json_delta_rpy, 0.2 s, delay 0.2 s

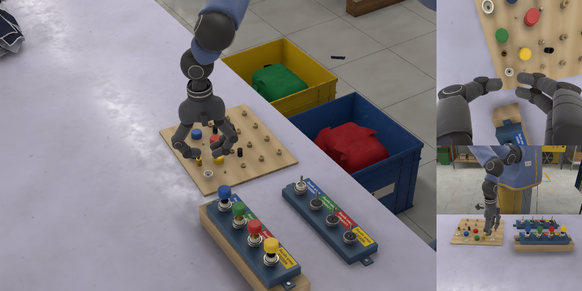R 580 -768 981, 0 2 -100, -53 85 2, 24, tips 0 -24 159, 15 23 161, -15 23 161. Base. Camera 1848 -162 2124, -71 -32 -62, -38 92 -4

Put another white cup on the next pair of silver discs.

{"arm": {"position": {"x": -0.1, "y": 0.0, "z": -5.9}, "rotation": {"roll": -0.1, "pitch": 0.1, "yaw": 0.3}}}
